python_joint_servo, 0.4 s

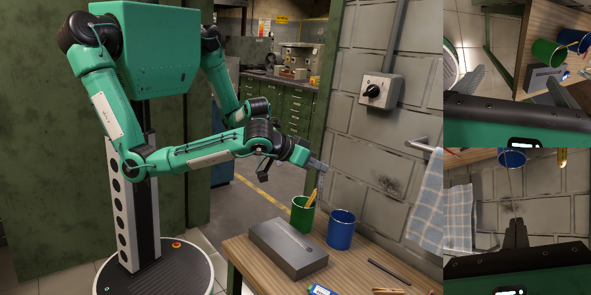R joints 27 -4 -20 88 37 -58 -42, 705 63 251, 55 71 -45, -82 55 -15, 0. L joints 4 26 -27 126 18 -87 107, 478 169 154, 45 -17 -88, 82 -31 48, 110. Torso joints 801. Base. Camera 973 -672 578, -61 71 -35, 75 66 3
right.servo_j([0.466, -0.077, -0.347, 1.528, 0.651, -1.019, -0.736])
right.gripper.move(0.000)
left.servo_j([0.067, 0.454, -0.465, 2.202, 0.320, -1.524, 1.874])
left.gripper.move(0.110)
torso.move(0.801)
base.move(0.000, 0.000, 0.000)

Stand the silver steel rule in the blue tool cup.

right.servo_j([0.489, -0.105, -0.320, 1.488, 0.658, -1.019, -0.685])
